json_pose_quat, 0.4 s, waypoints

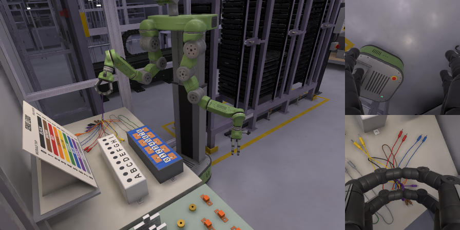R 539 -197 1094, 54 8 -84, 66 -66 37, 0, tips 18 -6 131, 18 5 131, -18 7 132, -18 -6 131. L 18 491 669, 0 0 -100, 88 47 0, 126, tips 18 74 147, 18 -74 147, -18 -74 147, -18 74 147. Base. Camera 1140 932 1586, -65 -58 -49, -64 76 -6
{"right": {"position": [0.539, -0.197, 1.094], "rotation": [0.083, 0.868, 0.405, 0.274], "gripper": 0.000, "thumb": [0.018, -0.006, 0.131], "index": [0.018, 0.005, 0.131], "middle": [-0.018, 0.007, 0.132], "ring": [-0.018, -0.006, 0.131]}, "left": {"position": [0.018, 0.491, 0.669], "rotation": [0.000, -0.516, -0.856, -0.002], "gripper": 0.126, "thumb": [0.018, 0.074, 0.147], "index": [0.018, -0.074, 0.147], "middle": [-0.018, -0.074, 0.147], "ring": [-0.018, 0.074, 0.147]}, "base": [0.000, 0.000, 0.000]}

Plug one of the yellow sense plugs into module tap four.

{"right": {"position": [0.585, -0.256, 1.238], "rotation": [0.260, 0.799, 0.375, 0.391], "gripper": 0.001, "thumb": [0.018, 0.001, 0.127], "index": [0.018, -0.004, 0.126], "middle": [-0.018, -0.003, 0.126], "ring": [-0.018, 0.003, 0.126]}, "left": {"position": [0.017, 0.491, 0.669]}}
